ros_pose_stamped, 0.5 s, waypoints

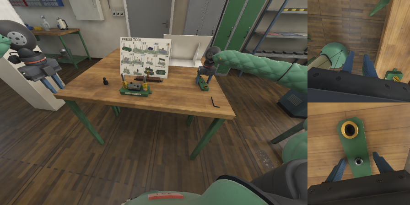R 736 -538 881, 0 0 -100, -24 -97 0, 74. L 623 338 1031, 0 0 -100, 86 -50 0, 26. Camera 141 -19 1314, 71 -16 -69, -21 -98 0
right_pose: {position: {x: 0.7356, y: -0.5381, z: 0.8813}, orientation: {x: 0.993, y: -0.122, z: -0.002, w: 0.001}}
right_gripper: {position: 0.0743}
left_pose: {position: {x: 0.6231, y: 0.3380, z: 1.0311}, orientation: {x: -0.867, y: -0.499, z: 0.000, w: 0.000}}
left_gripper: {position: 0.0257}

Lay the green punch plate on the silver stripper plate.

right_pose: {position: {x: 0.7359, y: -0.5372, z: 0.8762}, orientation: {x: 0.993, y: -0.122, z: -0.002, w: 0.001}}
right_gripper: {position: 0.0344}
left_pose: {position: {x: 0.6229, y: 0.3382, z: 1.0312}, orientation: {x: -0.867, y: -0.499, z: 0.000, w: 0.000}}
